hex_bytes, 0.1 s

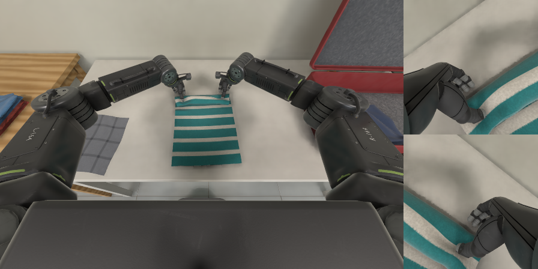R 97 499 514, -17 97 -20, -5 19 98, 42, tips 12 12 105, 17 67 105, 3 67 105, -10 67 103, -23 69 92. L -91 499 501, 19 97 -18, 5 -20 -98, 43, tips 13 -12 104, 18 -67 106, 3 -67 105, -11 -68 102, -24 -69 92. Base. Head 0 60. Camera 1285, 0 87 50, 100 0 0

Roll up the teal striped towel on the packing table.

7FF80180880080080079F8008008008008008008008008008008008008008008007FE7FF80A800800800783800800800800800800800800800800800800800800800800800800800800
